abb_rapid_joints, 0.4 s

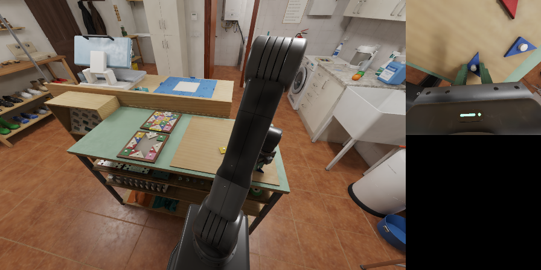R joints 18 36 106 0 37 -53, 414 -184 32, 0 0 -100, 57 -82 0, 28. Torso joints 478. Base. Head 11 42. Camera -87 16 666, 73 15 -67, 20 -98 0
MoveAbsJ [18.0,36.5,106.4,0.2,37.0,-53.0], vmax, fine, tool0;
g_MoveTo 28.0;
Set_torso [477.5];
Set_base [0.0,0.0,0.0];
Set_head [11.3,41.9];

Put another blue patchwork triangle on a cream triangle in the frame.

MoveAbsJ [18.1,36.6,106.3,0.2,37.1,-53.1], vmax, fine, tool0;
g_MoveTo 0.0;
Set_base [0.0,0.1,0.0];
